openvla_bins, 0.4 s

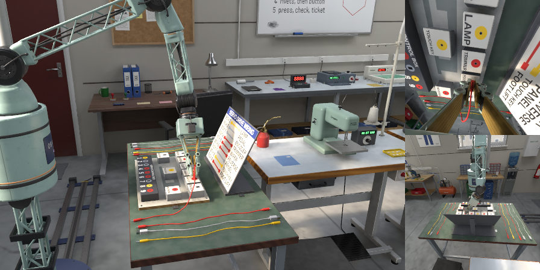R -41 164 1550, 9 98 -17, 98 -6 21, 10. Base. Camera 1556, 0 -94 -34

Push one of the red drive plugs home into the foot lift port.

128 128 128 128 128 128 29 128 128 128
